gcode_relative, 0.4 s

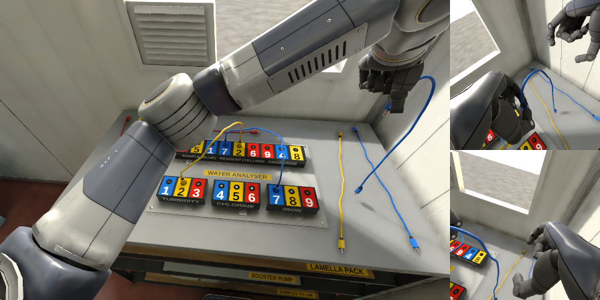R 484 -420 1182, 16 43 -89, 98 0 18, 39, tips 15 10 115, 15 84 116, 6 44 74, -10 40 66, -22 40 59. L 447 -271 1170, -12 -32 -94, -94 34 1, 1, tips 19 -34 107, 18 -57 109, 6 -43 66, -10 -40 58, -21 -40 53. Base. Camera 113 4 1387, 68 7 -73, 9 -100 0

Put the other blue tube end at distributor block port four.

T1 G91 G1 X-8.1 Y-9.4 Z-86.3 A-2.4 B4.1 C2.1 S38.7
T2 G91 G1 X-5.9 Y-7.2 Z37.5 A-0.1 B0.1 C1.3 S0.5
T2 M100 (middle) 0.1 -0.5 -2.7
T2 M100 (ring) -0.3 -0.8 -1.1
T2 M100 (little) -0.2 -0.4 -1.2
